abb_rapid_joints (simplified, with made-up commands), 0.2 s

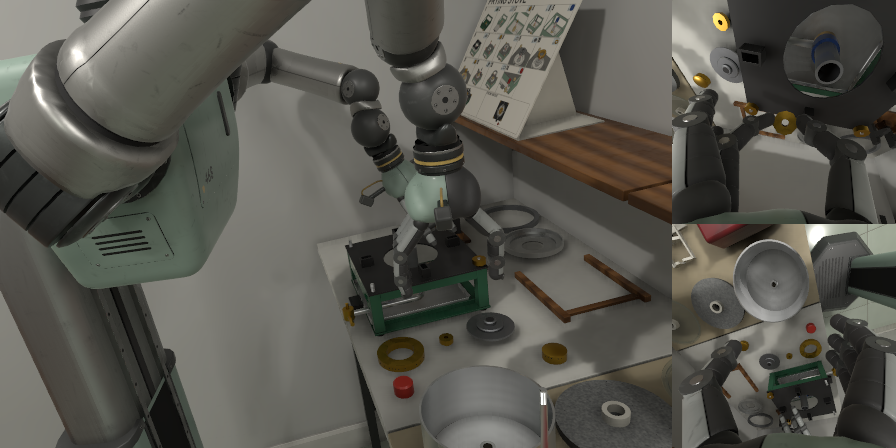R joints 123 14 -117 121 -58 18 18, 409 -31 1093, 0 0 -100, -100 5 0, 99, tips 0 -59 145, 23 58 147, 0 58 147, -23 58 147. L joints 69 89 -86 133 -57 -25 52, 418 373 988, 37 -4 -93, -24 96 -14, 22, tips 0 22 144, 23 -78 145, 0 -17 146, -23 -80 145. Torso joints 843. Base. Camera 338 -659 1448, -9 92 -38, 99 3 -17
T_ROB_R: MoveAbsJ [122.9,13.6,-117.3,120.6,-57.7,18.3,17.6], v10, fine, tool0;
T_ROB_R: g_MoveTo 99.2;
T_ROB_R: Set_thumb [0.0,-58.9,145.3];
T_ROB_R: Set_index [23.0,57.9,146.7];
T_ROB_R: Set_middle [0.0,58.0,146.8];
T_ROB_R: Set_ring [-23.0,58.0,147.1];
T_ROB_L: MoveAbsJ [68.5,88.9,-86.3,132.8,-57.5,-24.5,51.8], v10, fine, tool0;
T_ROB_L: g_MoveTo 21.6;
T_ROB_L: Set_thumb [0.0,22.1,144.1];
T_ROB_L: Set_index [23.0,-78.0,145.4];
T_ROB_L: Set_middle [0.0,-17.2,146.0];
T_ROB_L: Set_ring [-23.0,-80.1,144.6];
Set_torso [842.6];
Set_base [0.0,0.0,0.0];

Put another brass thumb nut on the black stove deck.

T_ROB_R: MoveAbsJ [123.0,13.6,-117.3,120.5,-57.7,18.4,17.5], v10, fine, tool0;
T_ROB_R: g_MoveTo 99.6;
T_ROB_R: Set_thumb [0.0,-59.0,145.2];
T_ROB_R: Set_index [23.0,57.6,146.6];
T_ROB_R: Set_middle [0.0,57.5,146.7];
T_ROB_R: Set_ring [-23.0,57.6,147.0];
T_ROB_L: MoveAbsJ [68.6,101.2,-88.4,135.2,-51.0,-17.0,61.9], v300, fine, tool0;
T_ROB_L: g_MoveTo 6.9;
T_ROB_L: Set_thumb [0.0,11.7,140.7];
T_ROB_L: Set_index [23.0,-77.9,145.5];
T_ROB_L: Set_middle [0.0,-0.7,139.7];
T_ROB_L: Set_ring [-23.0,-79.8,144.7];
Set_torso [841.5];
Set_base [0.1,0.1,0.0];
